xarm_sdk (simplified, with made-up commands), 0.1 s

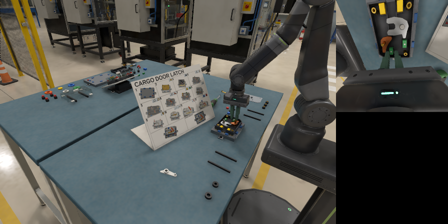R 346 44 52, -12 -1 -99, 99 1 -12, 13. Base. Camera 141 887 553, 51 -69 -52, -80 -60 2
arm.set_servo_cartesian([346.4, 43.5, 52.4, -173.1, 0.3, 90.4])
arm.set_gripper_position(100)
base.move(0.0, 0.0, 0.0)

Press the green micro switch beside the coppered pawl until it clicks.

arm.set_servo_cartesian([343.8, 50.0, 54.1, -179.1, -0.5, 90.4])
arm.set_gripper_position(0)
base.move(0.1, -0.1, 0.0)
